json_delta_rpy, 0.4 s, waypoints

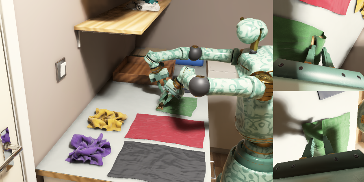R 583 -73 54, -44 2 -90, -90 5 44, 27. L 577 73 43, 57 -3 -82, 82 -4 57, 20. Base. Camera 466 1579 740, 16 -91 -39, -98 -19 3

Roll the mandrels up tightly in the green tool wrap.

{"right": {"rotation": {"roll": -0.1, "pitch": -0.5, "yaw": 0.0}}, "left": {"position": {"x": 0.3, "y": 0.0, "z": 0.9}, "rotation": {"roll": -0.4, "pitch": 0.1, "yaw": -0.1}, "grip": 0.13}, "base": {"forward": 0.0, "left": -0.4, "turn_left": 0.0}}
